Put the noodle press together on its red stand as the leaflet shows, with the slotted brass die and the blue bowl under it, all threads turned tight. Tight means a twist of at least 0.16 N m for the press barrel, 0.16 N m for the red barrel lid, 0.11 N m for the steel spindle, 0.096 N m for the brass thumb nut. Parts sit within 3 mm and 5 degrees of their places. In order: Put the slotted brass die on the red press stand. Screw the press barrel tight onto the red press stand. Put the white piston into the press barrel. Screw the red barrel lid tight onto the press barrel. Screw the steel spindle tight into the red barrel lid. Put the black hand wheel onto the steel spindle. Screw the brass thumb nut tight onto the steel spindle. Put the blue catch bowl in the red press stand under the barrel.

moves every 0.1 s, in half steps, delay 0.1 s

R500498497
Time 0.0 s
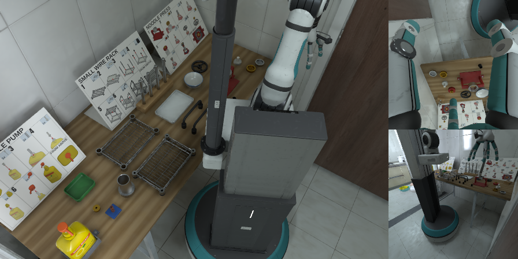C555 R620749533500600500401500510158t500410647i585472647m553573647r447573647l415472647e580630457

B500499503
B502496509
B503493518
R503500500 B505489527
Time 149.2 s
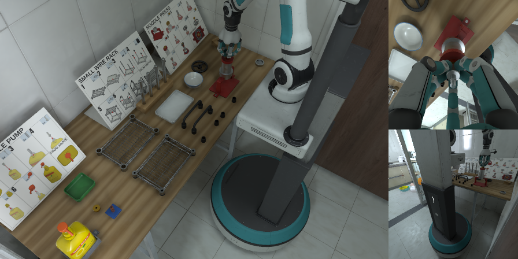C555 R543773559500600500562500421018t500483646i516495647m510514646r490513647l484495646e576633501

R503498500500498500500t500505498i494503497m497494497r504494497l507502497
Rt500499500i501500500m500501500r499500500l499500500
R503498500500498500500
R503498500500494500500t500499499m500500499r500500499
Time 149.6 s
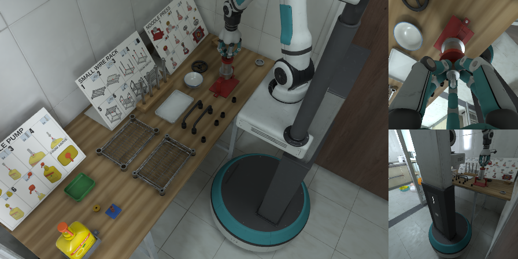C555 R543772559500600500563500422021t500481647i518494647m511515647r489514647l482494647e576633501

R501498498500486500500i500500499m501500499r500501499l500500499
R501498498500460500500t500498499i502499499m502502499r499502499l498499499
R503498500500432500500t500496500i504499500m503503500r498503500l496499500
R503500500499412502500t500497500l497499500
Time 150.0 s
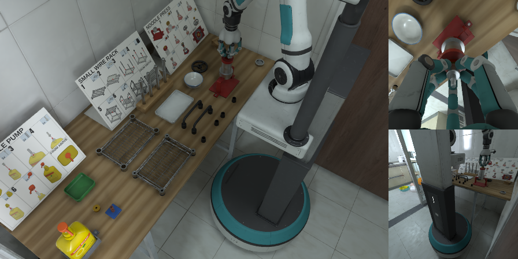C555 R543772559500600500578500438024t500480646i519494646m512516646r488516646l481494646e576633501

R500500500499402502500r499502500
R500498500500398500500
R501498498500396500500r500501500
R503498500500396500500
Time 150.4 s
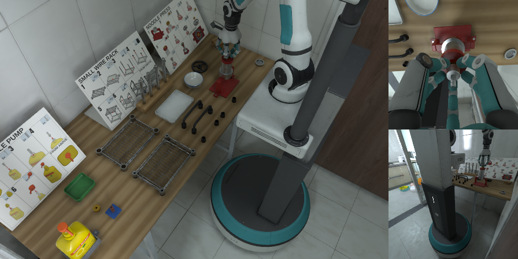C555 R543772559500600500600500506029t500477646i522493647m514519646r486518646l479493646e576633501

R503498500500396500500
R503498500500396500500
R501500498499396502500
R501500498499396502500
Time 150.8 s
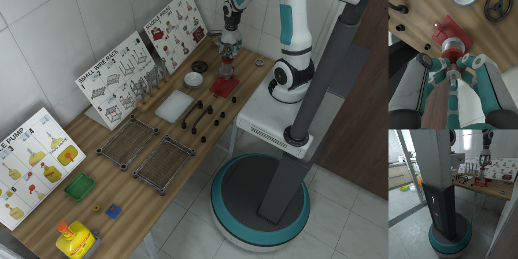C555 R543772559500600500566500575030t500477646i522493647m514519646r487518647l479493646e576633501

R503498500500396500500
R503498500500398500500
R501498498500398500500
R501500498500396500500
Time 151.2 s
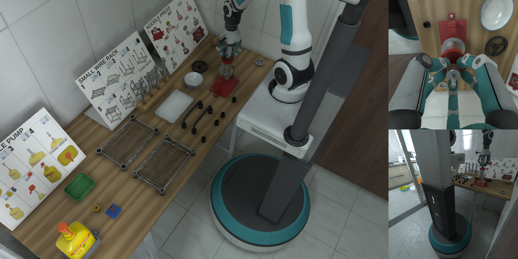C555 R543772559500600500494500600030t500477646i522493647m514519646r487518647l479493646e576633501

R500498500500396500500
R502498501500396500500
R503498500500396500500
R503500500500396500500
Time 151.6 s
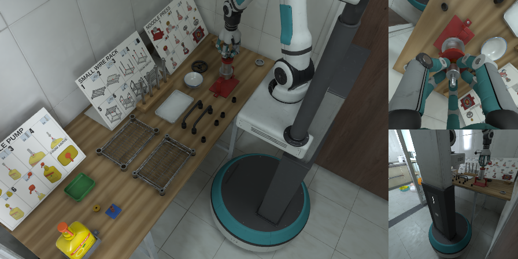C555 R543772559500600500425500566030t500477646i522493647m514519646r487518647l479493646e576633501

R501500498500396500500
R501498498500396500500
R501498498500398500500
R503498500500398500500
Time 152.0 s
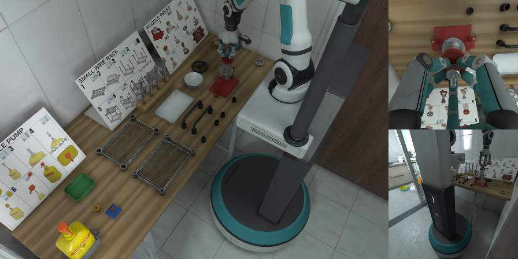C555 R543772559500600500400500494030t500477646i522493647m514519646r487518647l479493646e576633501

R503498500500396500500
R501498498500396500500
R501500498500396500500
R501500498500396500500
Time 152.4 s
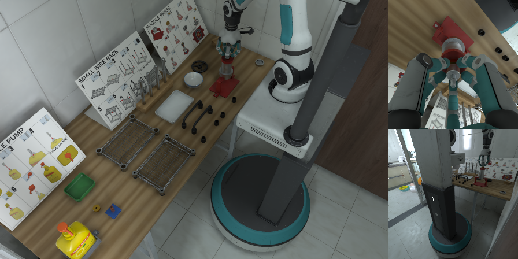C555 R543772559500600500433500426030t500477646i522493647m514519646r487518647l479493646e576633501

R503498500500396500500
R503498500500396500500
R503498500500398500500
R500498500500416500500
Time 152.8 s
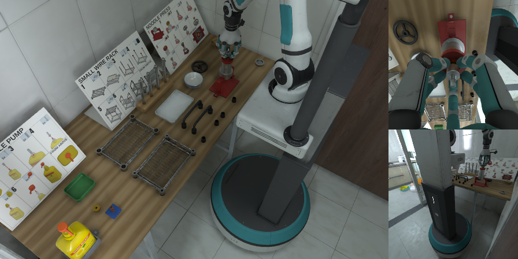C555 R543772559500600500505500400030t500477646i522493647m514519646r487518647l479493646e576633501

R500498500500456500500
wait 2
Ri498500499r501499500
Rt500504501i495502500m498497501r503496500l503501501
R503500500499502502500
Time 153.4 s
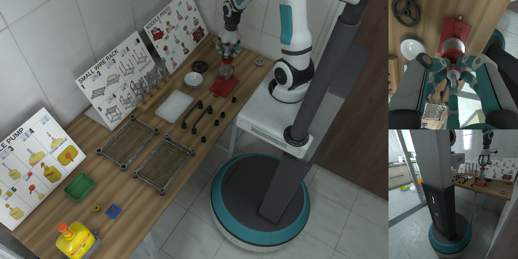C555 R543772559501600500534500406029t500477646i522493647m514519646r487518647l479493646e576633501

R503500500499504502500t500505500i495501500m497496500r503496500l504501500
R501498498500506500500t500506500i494502500m496495500l506502500
R501498498502514501500t500504500i499500500m496495500r500500499
R501500498502540501500t500502499i497501499m498498499r502497499l502501499
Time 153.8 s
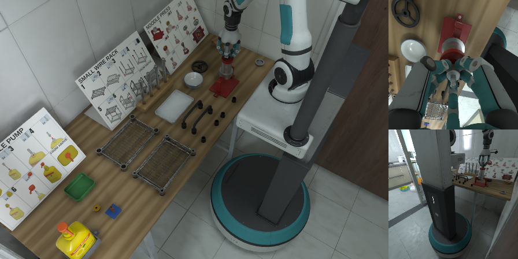C555 R543772559500600500531500405021t500482647i517494648m511515647r489515647l482494647e576633501

R501500498500568500500t500507495i489504493m493491493r507490494l509503494
R501500498498588499500t500513492i481506488m489485488r511484490l517505489
R501500498500598500500t500516490i477508485m486482485r513481486l521506486
R501498498500602500500i478508486m487483486r513482487l520506487
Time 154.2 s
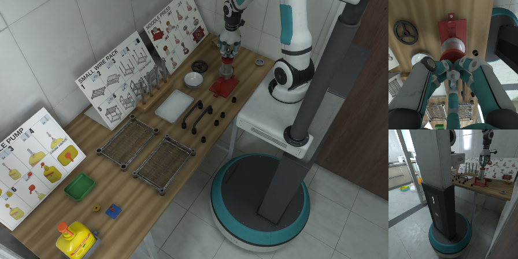C555 R543773559500600500486500401019t500483647i516494647m511514647r490514647l484495646e576633501

R501498498500604500500i479508486m487483487
R501498498500604500500
R501496498500604500500
R501496498500604500500
